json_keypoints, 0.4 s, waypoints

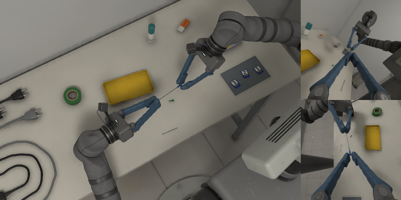R 410 -55 150, 0 59 -81, 100 -6 -4, 6. L 410 60 150, 0 -100 0, -87 0 49, 0. Camera 38 414 1388, 29 -26 -92, -59 -80 4
{"right": {"points": [410.3, -125.0, 247.2, 397.2, -53.9, 150.5, 423.5, -55.4, 149.5]}, "left": {"points": [409.4, 179.8, 150.0, 400.9, 59.8, 154.5, 418.4, 59.8, 144.6]}}

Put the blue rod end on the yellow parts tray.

{"right": {"points": [410.3, -125.2, 247.5, 400.4, -54.3, 150.7, 420.3, -55.4, 149.9]}, "left": {"points": [409.2, 180.8, 150.9, 400.9, 60.8, 144.7, 418.2, 60.8, 154.7]}}
